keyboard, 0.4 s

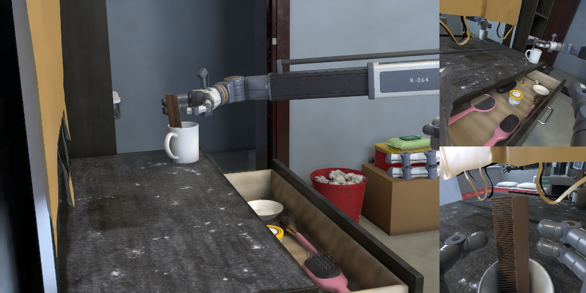R -119 286 1460, -64 8 -77, -77 -1 64, 52, tips 0 -35 132, 12 34 134, -12 34 134. L 305 247 906, -78 7 63, 61 -18 77, 126, tips 0 75 145, 12 -74 147, -12 -74 147. Camera 552, -1 25 97, 100 3 0

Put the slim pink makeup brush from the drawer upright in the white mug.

R> d5 r2 w6 z3 thumb 0 -1 1
